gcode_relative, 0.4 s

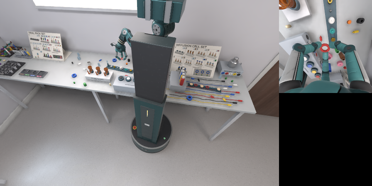R 213 391 199, 3 3 -100, 80 -60 0, 24, tips 0 -21 152, 17 10 152, -17 10 152. Base. Camera -693 -166 986, 57 25 -79, 36 -93 -3

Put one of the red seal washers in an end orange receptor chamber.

G91 G1 X-63.5 Y84.3 Z0.4 A-1.7 B0.8 C16.4 S9.1
